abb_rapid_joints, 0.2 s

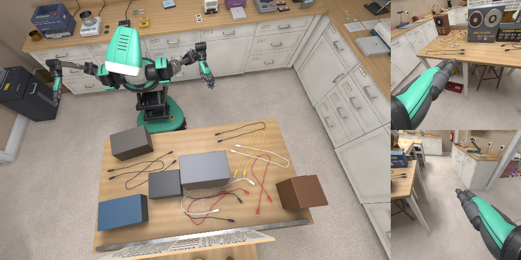R joints 135 142 -57 130 113 -94 38, 250 -456 152, 29 39 -88, 82 -57 1, 29, tips 55 104 75, 27 143 97, 4 153 102, -17 145 97, -40 123 85. L joints 136 141 -58 130 112 -95 38, 251 456 146, 27 -40 -88, -82 -57 1, 30, tips 56 -104 74, 27 -143 97, 4 -153 102, -18 -144 98, -40 -123 85. Torso joints 100. Base. Camera 1077 391 1110, -43 0 -90, 10 99 -5
T_ROB_R: MoveAbsJ [135.3,141.6,-57.3,130.1,112.8,-94.0,37.7], vmax, fine, tool0;
T_ROB_R: g_MoveTo 29.3;
T_ROB_R: Set_thumb [55.3,104.0,74.6];
T_ROB_R: Set_index [26.5,143.2,96.7];
T_ROB_R: Set_middle [4.4,153.4,101.9];
T_ROB_R: Set_ring [-17.4,145.1,97.3];
T_ROB_R: Set_little [-39.8,122.6,84.7];
T_ROB_L: MoveAbsJ [136.1,141.1,-58.4,130.2,112.0,-95.2,38.1], vmax, fine, tool0;
T_ROB_L: g_MoveTo 29.5;
T_ROB_L: Set_thumb [55.7,-103.7,74.3];
T_ROB_L: Set_index [26.5,-143.3,96.6];
T_ROB_L: Set_middle [4.0,-153.1,102.4];
T_ROB_L: Set_ring [-18.0,-144.4,97.9];
T_ROB_L: Set_little [-40.2,-122.8,84.9];
Set_torso [100.3];
Set_base [0.0,0.0,0.0];

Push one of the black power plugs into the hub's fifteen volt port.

T_ROB_R: g_MoveTo 29.6;
T_ROB_R: Set_thumb [55.2,104.1,74.6];
T_ROB_R: Set_index [26.6,143.2,97.5];
T_ROB_R: Set_middle [4.1,154.0,101.3];
T_ROB_R: Set_ring [-17.2,144.5,97.1];
T_ROB_R: Set_little [-39.9,123.3,84.2];
T_ROB_L: g_MoveTo 31.4;
T_ROB_L: Set_thumb [73.7,-84.7,85.3];
T_ROB_L: Set_index [22.5,-134.3,106.6];
T_ROB_L: Set_middle [3.9,-130.1,119.4];
T_ROB_L: Set_ring [-17.0,-136.4,105.9];
T_ROB_L: Set_little [-40.2,-120.8,86.9];
Set_base [0.1,-0.1,0.0];
